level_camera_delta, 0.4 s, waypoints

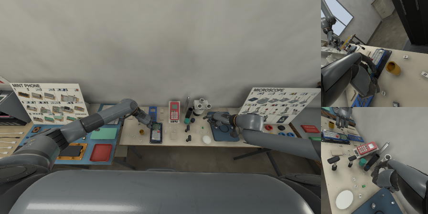R 333 624 290, -1 100 -1, -55 0 84, 0, tips 36 77 94, 30 110 121, 6 40 65, -13 37 60. L -99 708 327, 8 99 11, -89 2 45, 5, tips 17 -31 108, 25 -61 109, 6 -43 75, -13 -40 66. Base. Camera 757, 0 83 56, 100 0 0

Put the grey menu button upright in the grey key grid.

R500500500t500501500i500500500m500500500r500499500 L449509524506541494500t500500500i500500500m500500500r500500500 B500500500
